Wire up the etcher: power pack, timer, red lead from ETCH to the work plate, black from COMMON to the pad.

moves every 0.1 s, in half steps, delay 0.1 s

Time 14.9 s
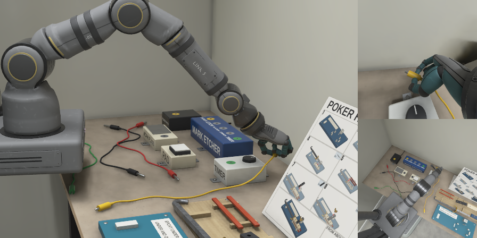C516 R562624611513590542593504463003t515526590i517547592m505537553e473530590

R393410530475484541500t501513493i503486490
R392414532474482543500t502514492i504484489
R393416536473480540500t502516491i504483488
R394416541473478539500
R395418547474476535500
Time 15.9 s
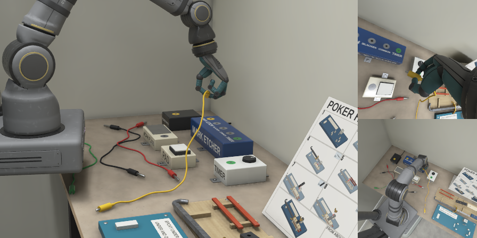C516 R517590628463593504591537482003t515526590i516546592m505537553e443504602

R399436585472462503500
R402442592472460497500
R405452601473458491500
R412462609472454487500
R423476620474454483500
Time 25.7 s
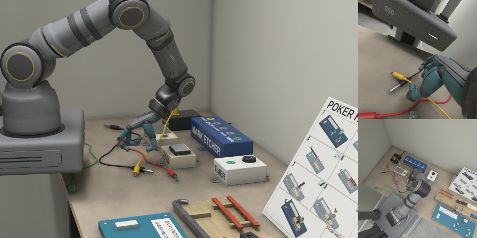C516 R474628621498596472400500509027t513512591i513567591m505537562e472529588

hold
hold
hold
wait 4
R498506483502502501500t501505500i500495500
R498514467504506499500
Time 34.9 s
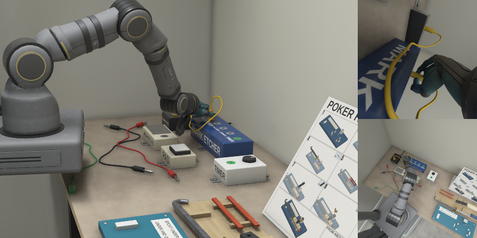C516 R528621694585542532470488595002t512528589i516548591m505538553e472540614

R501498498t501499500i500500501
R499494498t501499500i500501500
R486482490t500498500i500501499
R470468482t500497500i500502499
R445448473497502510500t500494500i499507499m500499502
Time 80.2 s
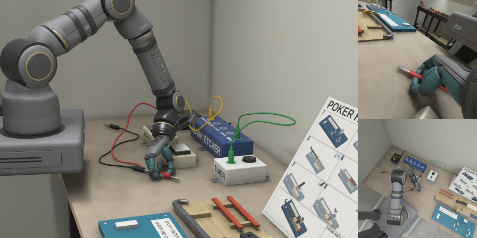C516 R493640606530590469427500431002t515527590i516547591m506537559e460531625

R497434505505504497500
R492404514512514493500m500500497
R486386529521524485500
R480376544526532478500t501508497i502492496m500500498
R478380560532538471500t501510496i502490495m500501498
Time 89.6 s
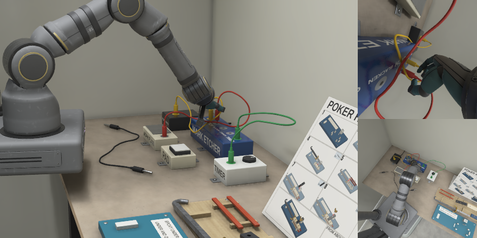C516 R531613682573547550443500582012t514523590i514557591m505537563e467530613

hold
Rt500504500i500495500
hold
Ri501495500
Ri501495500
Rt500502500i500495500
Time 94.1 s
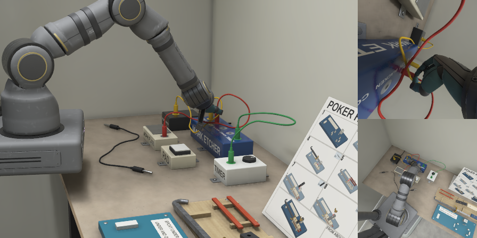C516 R531616682573546550443500582000t514529590i516544592m505538553e468532613

R501500498t498488502i498517500m500500506
R497498497t496483501i496522500m500498507
R487480493t498483500i496521500m500499506
R475460485501502502500i498510499
R456434478503506511500t501496499
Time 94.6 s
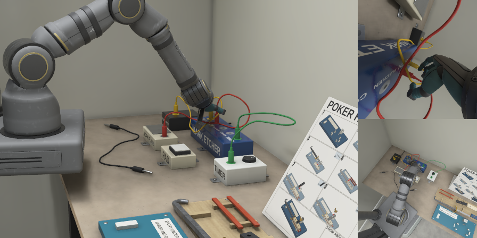C516 R530614682573547550443500582025t512513591i514566591m505536561e467531613

R442418479505510522500
R432410491509518537500
R427414504512526551500
R420426520515530562500i500499500
R414440535514530566500
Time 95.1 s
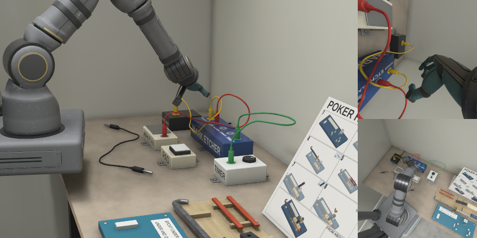C516 R517598680567560545455484588028t513511591i513568591m505536562e457515608

R407462548511528567500
R402480557507528568500
R397502562505528567500
R395518561501528568500
R396536558499528568500
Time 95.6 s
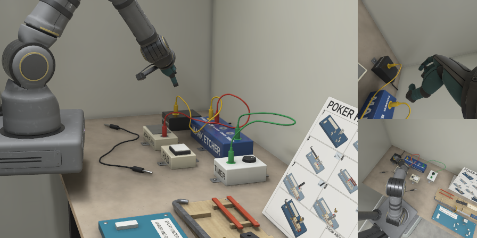C516 R498593689544581539484465592028t513511591i513567591m505536562e446507607

R399548554497528567500
R404560549495528567500
R410566545493528566500
R418572538493530566500
R422578536493532566500
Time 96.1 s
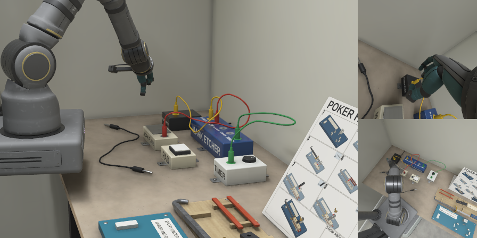C516 R475605701503595530524470592028t513511591i513567591m505536562e447510613

R430582531493534564500
R437584527494534563500
R449582522495532559500
R458576518495528550500
R469566515497520536500
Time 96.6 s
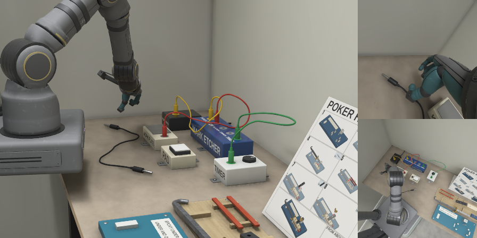C516 R460622708468590530554492584028t513511591i513567591m505536562e454521622

R479556511499512520500
R488536505
R496518501
R501504498500500500500
hold
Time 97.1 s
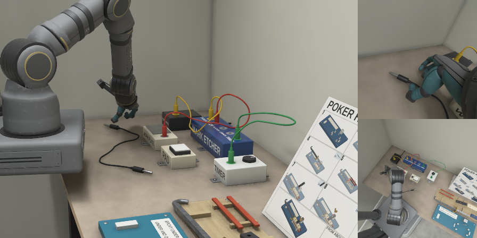C516 R456631710459585532561500579028t513511591i513567591m505536562e458529626

hold
hold
R488504507500498500500t500505500i500495501
R475512516
R467524522500496500500i500495500
R472532522t501503500i501495500
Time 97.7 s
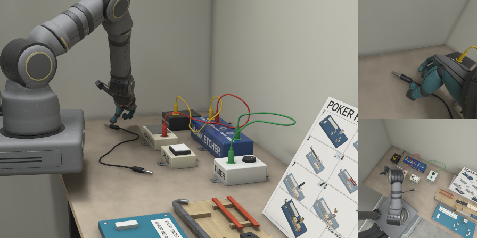C516 R453632711458586531560500580022t513515591i513563592m505536562e457530628

R482536512
R490532506
R496522501t500502500
R500514500t500502500
Rt500502500
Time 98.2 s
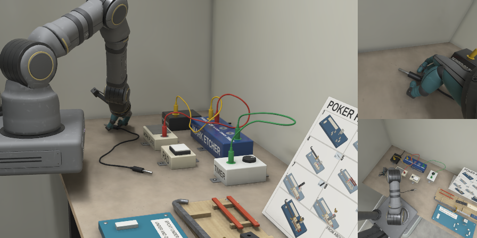C516 R450638714458586530559500581017t514518591i514559592m505536562e455535633

Rt500501499i500497499
Rt500505498i501494497m500500498
Rt500501500i500501500m500500501
Ri499502501m500500501
hold
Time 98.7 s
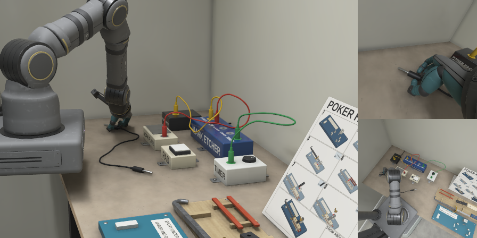C516 R450639714458586530559500581012t514522590i515556591m505536562e456536633

hold
R501500496t501503500i501496500
Rt501505500i501495500
Ri501495500
R501500498t500503500i500495500
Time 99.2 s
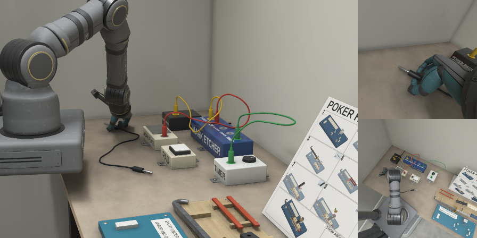C516 R450640714458586530559500581009t515524591i515554592m505536562e456536633

Rt500502500i500495500
Rt500502500i501495500
Rt500497500i501495500
Rt500504497i501494496m500500499
Rt501512494i502489493m500500497
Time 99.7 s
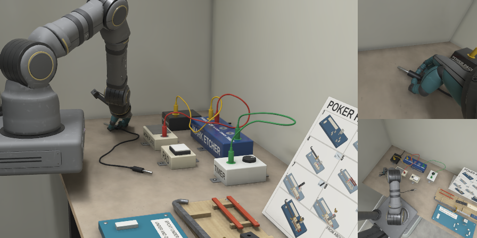C516 R450640714458586530559500581005t515524591i516548592m505536562e456536633

Rt502519490i503486489
R501492496t501515493i502489493m500500497
R505472487t502512495i502490495m500500497
R512448476501498496500
R523420459501498488500t501507497i501493497m500500497
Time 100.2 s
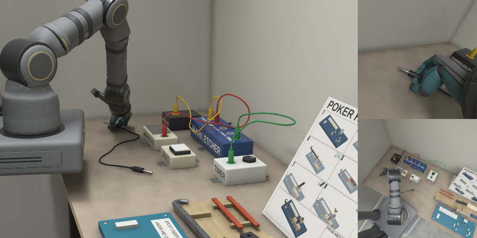C516 R450639713458586530559500581002t514527590i516547591m505537558e456535633

R532404442501496480500
R542392428500498469500t501508497m500500497
R547392421499498465500t501510495i502491494
R553392417499498458500t502512494i503489493
R555394415499500458500t502514493i503487492m500501499
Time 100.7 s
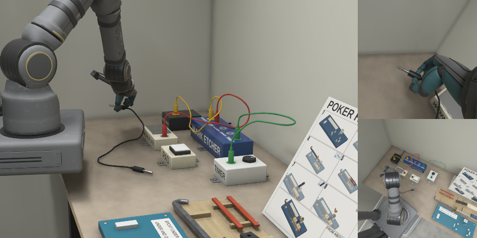C516 R457620702471591530557491582003t515527590i515548592m506537554e449516621

R560398414497500456500t502515492i503486491m500501499
R562400415494502453500t502517491i503485489
R565404416492502450500
R569406417490504450500
R576410416488506449500
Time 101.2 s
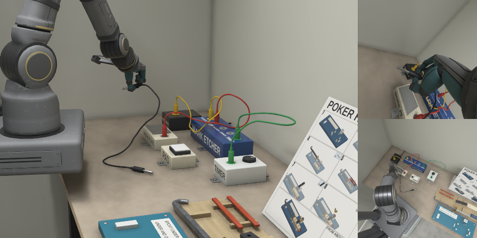C516 R471597683506596527551474582002t514528589i516547591m506538553e432501606

R579414417486508449500
R583420420484508450500
R586428423482508452500
R594436425477510453500t503514494i502487492
R604444428475510452500t503509496i501490495m500501499
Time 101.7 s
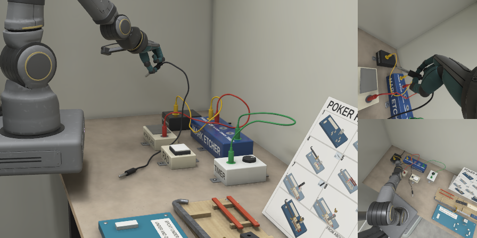C516 R489581666540590516544465583002t514528589i516547591m506538553e419497593

R615456433473512454500t503511495i502489494
R623474441470512457500t502513494i502487492
R630498453465512460500t502515492i503486490
R630524468462512463500t502517491i504484489
R624556485459512467500
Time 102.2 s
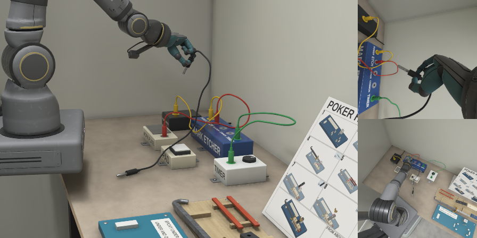C516 R514574653566575495541470586003t516527589i516547591m506538552e422497594

R614582501457510468500e613548583
R598604513454510471500
R581616523453508475500
R559618526456506480500
R540610523463504484500
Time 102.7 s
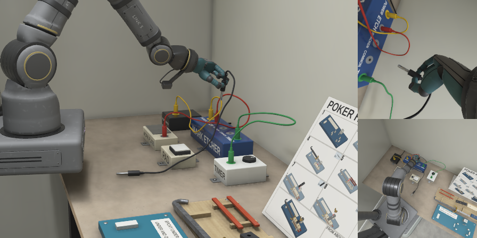C516 R536591653578554469543489590003t516528590i515547591m506538552e444507610

R523592516474502489500
R510570511
R505542505t501514494i503486491
R502520501t501509496i502490494
Rt500507498i501493496
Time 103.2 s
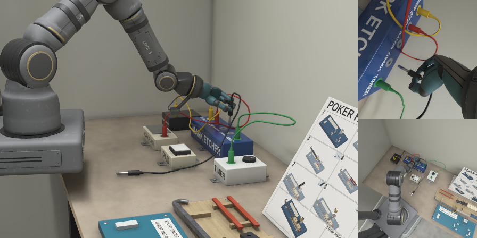C516 R540606656580544460544500590003t516527590i515547591m506538552e453521623

hold
hold
Rt501508497
R499504498499500498500
R499514498496500491500
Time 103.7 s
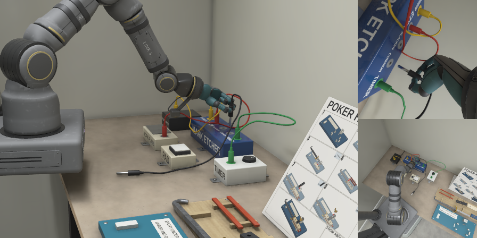C516 R540607656581544461544500590004t515527591i515548591m506538552e454521623

R499522496495500486500
R501524498
R501522498
R501518498
R501518498
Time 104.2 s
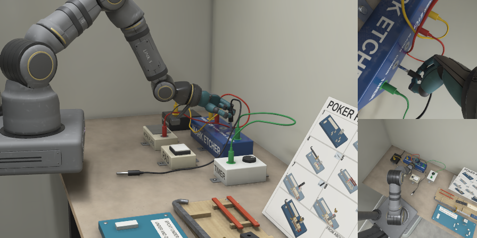C516 R540611656583538460544499590004t515527590i515548591m506538552e455525625

R501518498
R501516498
hold
hold
hold
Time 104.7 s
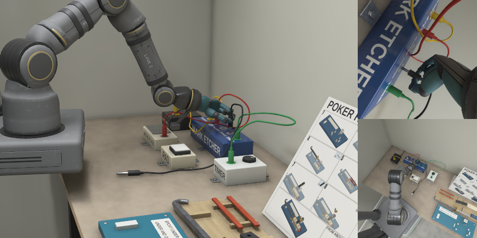C516 R540614656583538460544499590004t515527590i515548591m506538552e456528626

R501506498
R501512498
R501516498
R501520498t502510495i502490494
R501522498t502512494i502489493
R501522498t503514493i503487492
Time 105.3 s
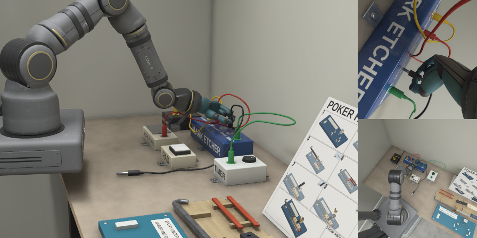C516 R540616656583538460544499590004t514527590i515548591m506538552e457529627

R499522498t503515493i503486491
R499526498t503517492i502484489
R501528498t504517491
R501530498t504517491
R499532498
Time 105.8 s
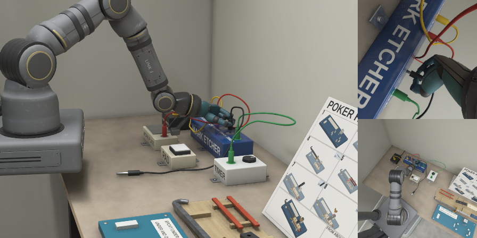C516 R540618656583538460544498590003t512528589i516547591m506538552e458531628

R499532498
hold
hold
hold
R501512498t506513494i503487493
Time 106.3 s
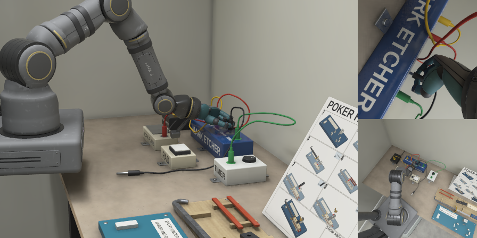C516 R540620656583538460544498590002t509528589i516547590m506538552e459533628

R501502498t502504498i501495498
R501498498t500499500i500501500
R501498498t500499500
R501498498t500498500i500501500
Rt500497500i500501500
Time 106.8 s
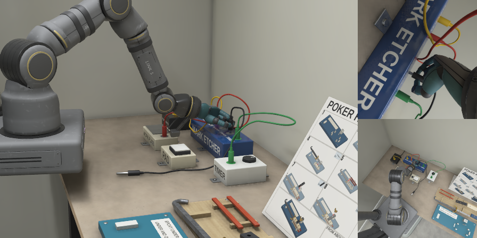C516 R540620656583539460544499590005t509526589i515549591m506538552e458531628

Rt500494501i499506500m500499502
Rt503494502i499508500m500499505
Rt504497501i499506500
Rt505501500m500500505
R501494498501500502500m500500505
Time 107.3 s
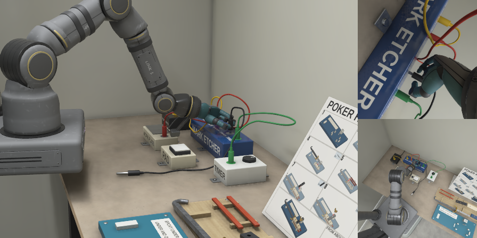C516 R540619656583538460544499590014t511520591i514557591m506537557e458531628

R501484498502500507500
R500474500505500512500m500499503
R500468500507500514500m500500502
R500470500505500514500m500500502
R501474498
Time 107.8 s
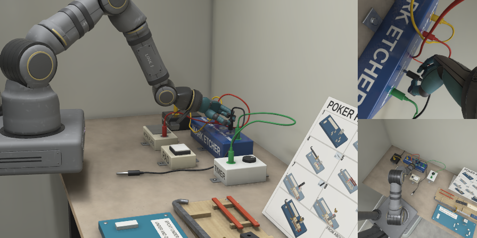C516 R540616656581544461544500590012t514522590i514557591m506537562e457528626

R502482499
hold
R501496498
hold
hold
hold
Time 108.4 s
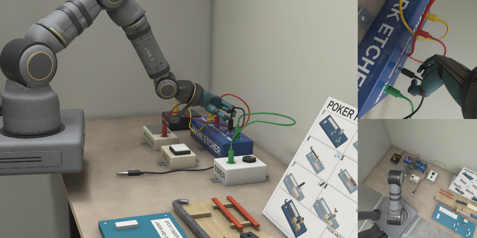C516 R540613656579547461544500590012t514522590i514557591m506537563e455524624

Rt500502500i500498500
Rt501504500i501495500
hold
Rt500503500i500495500
Ri500495500
Rt500502500
Rt500502500i500495500
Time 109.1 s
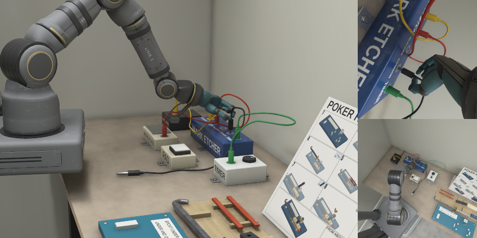C516 R540613656579547461544500590006t515526590i515552591m506537563e455524624

Rt500502500i500495500
Rt500503500
Rt500504500i501495500
Rt500500499i500499500
Rt501503498i501496498m500500498
Rt501507497i501494496m500500497
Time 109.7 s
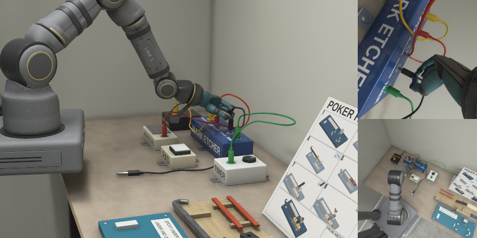C516 R540613656579547461544500590000t514529590i516545592m506537563e455524624

Rt501508497i501493496
Rm500500497
hold
Rm500500497
hold
hold
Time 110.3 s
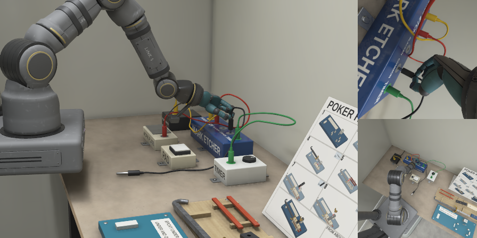C516 R540613656579547461544500590000t515530590i516544592m506537558e455524624

Rm500500497
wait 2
R502502499t501509496i502491495m500500498
R501506498i502491494m500501498
R501510498t501510495
R501518498
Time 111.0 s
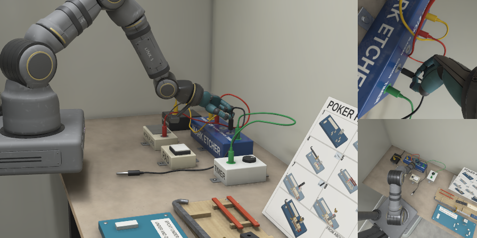C516 R540613656579547461544500590000t515530590i516544592m506538553e455524624

R501522498
R501528498
R501528498
hold
R501526496499498504500
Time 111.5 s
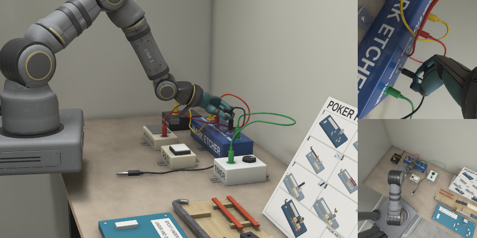C516 R540613656580546461544499590000t514530590i516544591m506538553e456525625

hold
hold
hold
hold
hold
